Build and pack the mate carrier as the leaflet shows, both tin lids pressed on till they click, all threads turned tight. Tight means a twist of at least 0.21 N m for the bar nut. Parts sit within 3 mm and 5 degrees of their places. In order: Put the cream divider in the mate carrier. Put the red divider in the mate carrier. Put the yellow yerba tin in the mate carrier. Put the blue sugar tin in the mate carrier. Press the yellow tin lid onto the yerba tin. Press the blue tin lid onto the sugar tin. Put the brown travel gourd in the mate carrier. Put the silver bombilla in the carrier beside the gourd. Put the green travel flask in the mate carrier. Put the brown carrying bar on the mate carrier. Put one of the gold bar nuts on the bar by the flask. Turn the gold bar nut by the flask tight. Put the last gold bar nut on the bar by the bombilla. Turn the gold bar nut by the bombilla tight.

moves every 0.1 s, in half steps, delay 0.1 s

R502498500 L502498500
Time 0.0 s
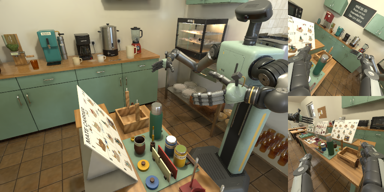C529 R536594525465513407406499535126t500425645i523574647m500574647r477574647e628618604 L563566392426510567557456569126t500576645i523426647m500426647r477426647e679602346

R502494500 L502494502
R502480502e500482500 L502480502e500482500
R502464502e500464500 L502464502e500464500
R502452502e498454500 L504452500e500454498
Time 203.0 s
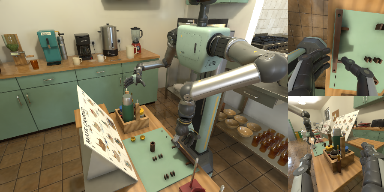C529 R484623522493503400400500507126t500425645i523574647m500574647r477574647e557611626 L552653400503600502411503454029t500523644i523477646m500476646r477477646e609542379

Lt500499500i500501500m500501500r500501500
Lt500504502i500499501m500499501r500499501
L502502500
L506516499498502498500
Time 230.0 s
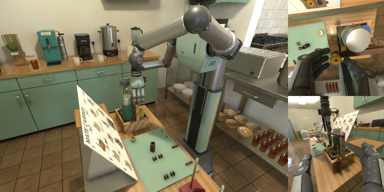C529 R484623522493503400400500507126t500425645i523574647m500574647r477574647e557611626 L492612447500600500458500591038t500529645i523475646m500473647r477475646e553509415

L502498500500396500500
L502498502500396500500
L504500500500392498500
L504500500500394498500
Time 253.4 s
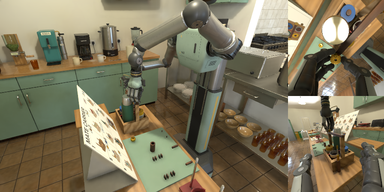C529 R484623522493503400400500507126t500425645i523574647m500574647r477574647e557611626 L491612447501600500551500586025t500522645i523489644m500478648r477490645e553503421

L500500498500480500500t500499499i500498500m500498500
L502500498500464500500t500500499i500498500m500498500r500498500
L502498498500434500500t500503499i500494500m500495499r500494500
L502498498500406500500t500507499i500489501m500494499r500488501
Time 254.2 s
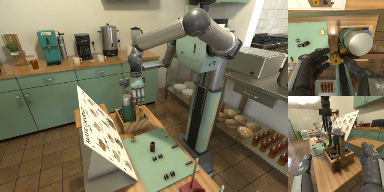C529 R484623522493503400400500507126t500425645i523574647m500574647r477574647e557611626 L491612446501600500449500586038t500529645i523476646m500473647r477476647e553511415

L504498500500396500500i500498500
L504498500500394500500r500499500e497520492
L502500500500396500500
L502500500500396500500e496510500
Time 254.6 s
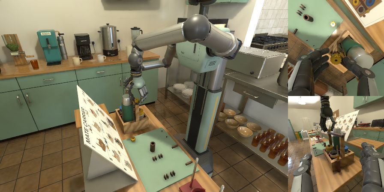C529 R484623522493503400400500507126t500425645i523574647m500574647r477574647e557611626 L491612446500600500403500525037t500528645i523474646m500473647r477475646e553516412

L502498500500396500500e496504502
L504496502500396500500e496504502
L504498502500396500500e496500504
L502500500500396500500
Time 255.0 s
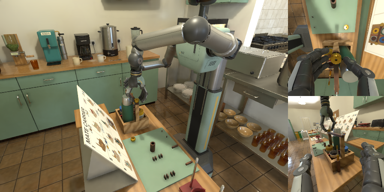C529 R484623522493503400400500507126t500425645i523574647m500574647r477574647e557611626 L491612447500600500409500459037t500528645i523474646m500473647r477474646e553516412

L502498500500394500500e496498504
L502500498500396500500
L502498500500398500500e496500504
L502500500500402500500e496498504
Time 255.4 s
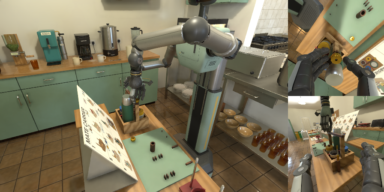C529 R484623522493503400400500507126t500425645i523574647m500574647r477574647e557611626 L491612447500600500474500403037t500528645i523474646m500473647r477474646e552516412

L502498500500438500500
L504498500500476500500
hold
Lm500501500
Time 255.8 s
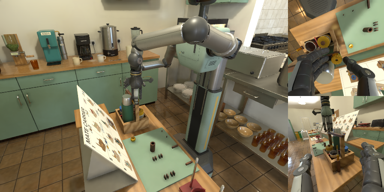C529 R484623522493503400400500507126t500425645i523574647m500574647r477574647e557611626 L491612447500600499502499400037t500528645i523474646m500473647r477474646e552516412

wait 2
L502498498502502500500t500497500i500503500m500504500r500503500
L502498496502504500500t500493500i500507500m500507500r500507500
L502500498500508500500t500490500i500510500r500510500
L502500500500514500500t500495500i500505500m500506500r500505500
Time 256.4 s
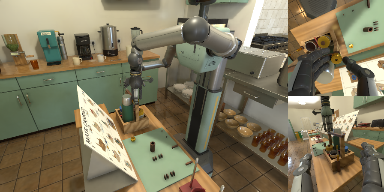C529 R484623522493503400400500507126t500425645i523574647m500574647r477574647e557611626 L491612447501600500500500400028t500524645i523478646m500478647r477478647e552516412

L502498500500530500500t500501500i500505500m500501499r500505500
L504498498500550500500t500494498i500502499m500504498r500502499
L504500496500572500500t500482493i500507497m500510496r500507497e501478512
L502498496500592500500t500478492i500508497m500513496r500508497
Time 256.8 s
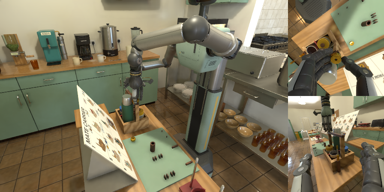C529 R484623522493503400400500507126t500425645i523574647m500574647r477574647e557611626 L491612446501600500471500404026t500522645i523484646m500478647r477484646e552513414

L502498498500600500500t500483493i500506498
L504498500500604502500m500516495
L504498500500602502500t500485493i500502499m500519494
L504498498500600500500t500482492i500504499m500521494r500503499e498476518
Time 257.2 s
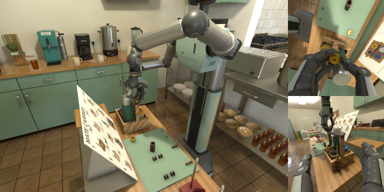C529 R483623522493503400400500507126t500425645i523574647m500574647r477574647e557611626 L490612446501600500419501442023t500517644i523490644m500476647r477491644e552510416

L504498498500602500500t500481492i500504499r500504499
L504498498500604502500t500482492r500503499e499490508
L504498496500604502500t500484493i500502500r500501500e500498502
L504498496500602502500t500486494i500501500m500520494r500499500e500502500
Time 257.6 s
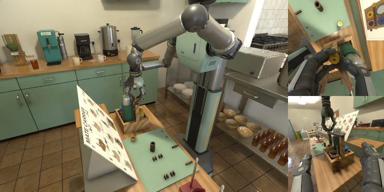C529 R484623522493503400400500507126t500425645i523574647m500574647r477574647e557611626 L490613447501600500403501523023t500517644i523491643m500476647r477494643e552506419

L504498496500602502500t500487495m500517496r500498501
L503498494500602502500t500488495i500499500e502500498
L501498494500602502500m500518495r500498501
L501498494500600502500t500489496e500504498
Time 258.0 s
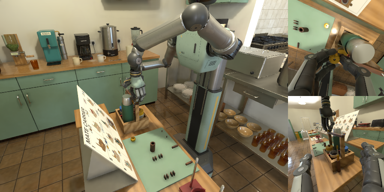C529 R484623522493503400400500507126t500425645i523574647m500574647r477574647e557611626 L491612448501600500446501584023t500517644i523491644m500476648r477493643e552505420

L501498494500602502500m500517495r500498501e501506494
L500500496502602502500t500489496m500518495e502504496
L500498496502600502500t500489496m500516495
L500498498502596502500t500490496i500499501
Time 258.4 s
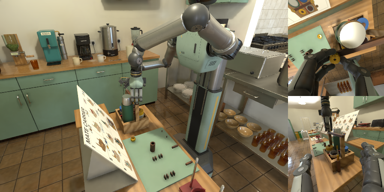C529 R484623522493503400400500507126t500425645i523574647m500574647r477574647e557611626 L492612447501600500519500598024t500518645i523491644m500477647r477491644e553504420

L498498498500558502500m500515496
L496498500500522502500r500499500
Lm500514496
hold
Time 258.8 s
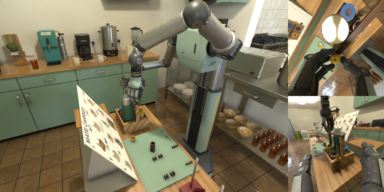C529 R484623522493503400400500507126t500425645i523574647m500574647r477574647e557611626 L492612447501600500552500585024t500519645i523490645m500478647r477491644e553503421

hold
L496498498t500494498m500507498
L494498497t500501500m500501500
L494498497500496502500i500499500m500499500
L496498496500490502500r500499500
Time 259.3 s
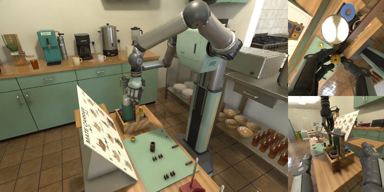C529 R484623522493503400400500507126t500425645i523574647m500574647r477574647e557611626 L491612446501600500552500585027t500522645i523490645m500478647r477490644e553503421

L500500498500478500500t500499499i500498500m500498500r500498500
L502500498500464500500t500500499i500498500m500498500r500498500
L502498498500434500500t500503499i500494500m500495499r500494500
L502498498500406500500t500506499i500488501m500494499r500488501
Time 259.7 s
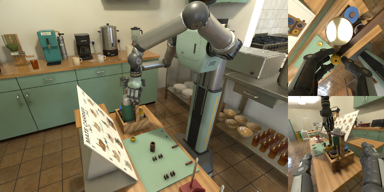C529 R484623522493503400400500507126t500425645i523574647m500574647r477574647e557611626 L491612446501600500534500594030t500524645i523487645m500476647r477488644e553505419

L502498498500394500500t500506500i500489502m500496500r500488502
L504500498500394500500t500503500i500492501m500499500r500491502
L504500500500392500500i500496501m500502500r500495501
L504498500498394500500t500499500
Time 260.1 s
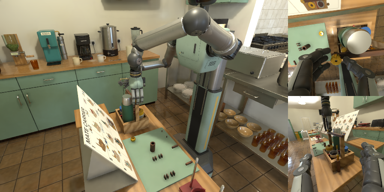C529 R484623522493503400400500507126t500425645i523574647m500574647r477574647e557611626 L491612446501600501458500591039t500528645i523476646m500471647r477476646e553511415

L504498502498392498500i500498500m500502500
L504498500500394500500i500499500r500499500e495520492
L504500500500392500500
L504500500500392500500e498510498
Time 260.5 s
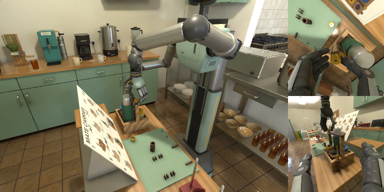C529 R484623522493503400400500507126t500425645i523574647m500574647r477574647e557611626 L491612446501600500406501533036t500528645i523474646m500473647r477474646e552516412

L502500502500394500500e496506502
L502496502500394500500e496498504
L502498500500392500500e496498504
L502500500500402500500
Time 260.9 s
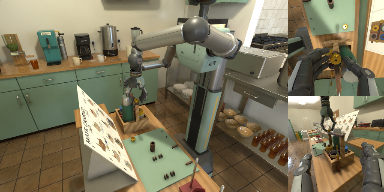C529 R484623522493503400400500507126t500425645i523574647m500574647r477574647e557611626 L491612447500600500410500456036t500528645i523474646m500474647r477474646e552516412

L504500500500436500500
L504498498500476500500
hold
hold
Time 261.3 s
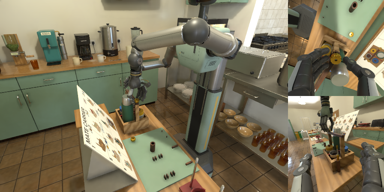C529 R484623522493503400400500507126t500425645i523574647m500574647r477574647e557611626 L491612446500600500434500425036t500528645i523474646m500474647r477474646e552517412

hold
L502498502500502500500t500497500i500503500m500504500r500503500
L502498502500504500500t500494500i500507500m500507500r500507500
L504500500500508500500t500491500i500510500m500510500r500510500
L504500500500514500500t500496500i500505500m500506500r500505500
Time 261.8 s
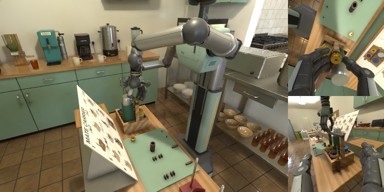C529 R484623522493503400400500507126t500425645i523574647m500574647r477574647e557611626 L491612447501600500432500426028t500524645i523479647m500478647r477478647e552517412

L502498498500530500500t500501500i500505500m500501500r500505500
L502498498500550500500t500490497i500504499m500506498r500504499
L500498498500574500500t500479491i500509496m500513495r500509496
L500498498500592500500t500473487i500512495m500518493r500512495e498476516
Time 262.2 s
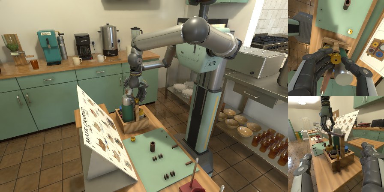C529 R484623522493503400400500507126t500425645i523574647m500574647r477574647e557611626 L491612447501600500414501449024t500521645i523485646m500479647r477485646e552515413

L500498500500600500500t500477489i500508496r500508496
L504498502500602502500t500480491i500505499m500522493r500505499
L506496501500604502500t500482492i500501500r500501500
L506496499500606502500t500484494i500500501r500500501e500474518
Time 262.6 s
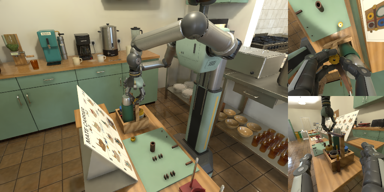C529 R483623522493503400400500507126t500425645i523574647m500574647r477574647e557611626 L490613447501600500402501521022t500516643i523495642m500477647r477495642e552510416

L504498500502602500500t500485494i500499501m500522493r500499501
L504498500502604500500t500486495i500498501m500520494r500498501
L504498498502604502500t500488495i500498501m500517495r500498501e501490506
L504498498500604502500t500489496i500497501m500516496r500497501e502496500
